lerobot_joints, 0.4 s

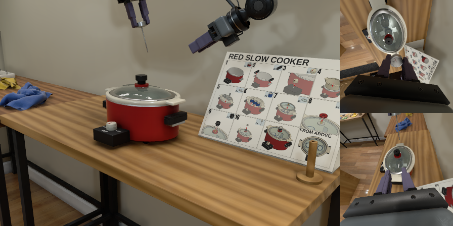R joints 97 71 -125 91 -55 59 -172, 382 -338 295, -24 81 -54, 96 27 -1, 30. L joints 98 4 -95 110 -69 -3 86, 352 -121 362, 8 -29 -95, 93 -32 18, 32. Torso joints 697. Base. Camera -361 -991 369, 67 69 -26, 72 -70 0
{"right_j1.pos": 97.3, "right_j2.pos": 70.8, "right_j3.pos": -125.4, "right_j4.pos": 91.0, "right_j5.pos": -55.4, "right_j6.pos": 59.3, "right_j7.pos": -171.9, "right_grip.pos": 32, "left_j1.pos": 98.3, "left_j2.pos": 4.2, "left_j3.pos": -94.7, "left_j4.pos": 110.2, "left_j5.pos": -68.6, "left_j6.pos": -2.8, "left_j7.pos": 86.1, "left_grip.pos": 34, "t1.pos": 696.7, "forward.pos": 0.0, "left.pos": 0.0, "turn_left.pos": 0.0}

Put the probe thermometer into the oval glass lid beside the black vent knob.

{"right_j1.pos": 101.5, "right_j2.pos": 69.9, "right_j3.pos": -131.6, "right_j4.pos": 90.1, "right_j5.pos": -53.5, "right_j6.pos": 61.1, "right_j7.pos": -172.2, "right_grip.pos": 32, "left_j1.pos": 104.0, "left_j2.pos": -11.5, "left_j3.pos": -103.2, "left_j4.pos": 96.7, "left_j5.pos": -70.3, "left_j6.pos": 9.9, "left_j7.pos": 116.8, "left_grip.pos": 27, "t1.pos": 696.6, "forward.pos": 0.0, "left.pos": -0.1, "turn_left.pos": 0.0}
